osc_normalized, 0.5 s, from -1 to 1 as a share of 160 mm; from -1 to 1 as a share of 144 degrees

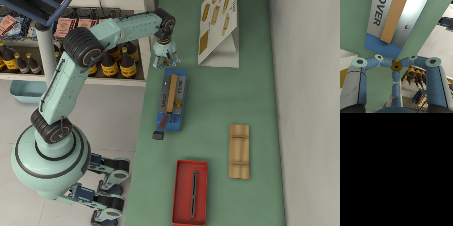R 371 348 109, 0 0 -100, -99 15 0, 21, tips 0 -19 132, 16 9 132, -16 9 131. Base. Camera 512 -677 1334, -7 53 -84, 100 8 -4

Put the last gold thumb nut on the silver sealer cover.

[-0.042, -0.387, -0.068, 0.001, 0.003, 0.226, 0.91, 0.000, 0.000, 0.000, 0.000, 0.000, 0.000, 0.000, 0.000, 0.000, 0.000, 0.000, 0.000]
